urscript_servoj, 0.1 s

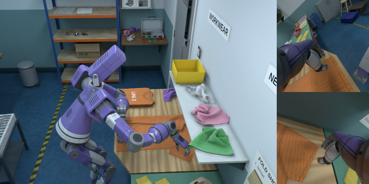R joints 63 70 -45 95 37 -76 80, 511 -490 863, 0 0 -100, 57 -82 0, 42, tips 15 18 124, 21 76 125, 4 75 125, -13 76 121. L joints 78 -2 -89 117 56 -71 -2, 166 -201 867, 0 0 -100, 42 91 0, 34, tips 15 -22 124, 21 -71 125, 4 -72 125, -13 -71 121. Torso joints 421. Base. Camera -281 -1400 2141, 37 74 -56, 90 -44 1
servoj([1.1064, 1.2192, -0.7903, 1.6520, 0.6436, -1.3269, 1.3969]) # right
rq_move(143) # right
set_thumb([0.015, 0.018, 0.124]) # right
set_index([0.021, 0.076, 0.125]) # right
set_middle([0.004, 0.075, 0.125]) # right
set_ring([-0.013, 0.076, 0.121]) # right
servoj([1.3562, -0.0307, -1.5563, 2.0406, 0.9809, -1.2466, -0.0400]) # left
rq_move(164) # left
set_thumb([0.015, -0.022, 0.124]) # left
set_index([0.021, -0.071, 0.125]) # left
set_middle([0.004, -0.072, 0.125]) # left
set_ring([-0.013, -0.071, 0.121]) # left
set_torso([0.421])
set_base([0.000, 0.000, 0.0000])

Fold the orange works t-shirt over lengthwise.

servoj([1.1053, 1.2212, -0.7898, 1.6571, 0.6428, -1.3273, 1.4006]) # right
rq_move(144) # right
set_index([0.021, 0.075, 0.125]) # right
set_middle([0.004, 0.076, 0.125]) # right
set_ring([-0.013, 0.075, 0.122]) # right
servoj([1.3562, -0.0285, -1.5565, 2.0446, 0.9794, -1.2472, -0.0386]) # left
set_index([0.022, -0.072, 0.126]) # left
set_base([0.000, -0.005, 0.0232])
